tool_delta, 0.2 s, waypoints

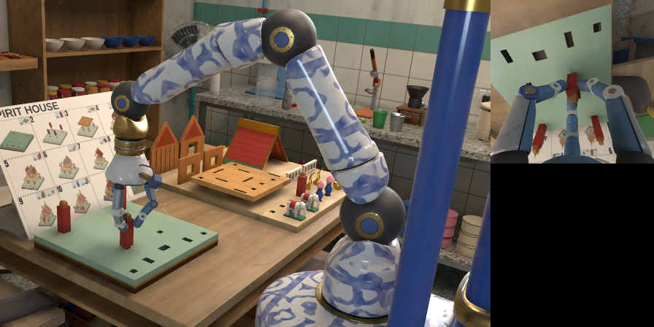R -204 465 1007, -1 100 0, -97 -1 -24, 19, tips 0 -18 146, 16 8 146, -15 8 146. Base. Camera 555, 2 30 95, 100 -8 0

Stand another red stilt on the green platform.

R500500505500500500485t500508496i491494496m509495495 B500500500
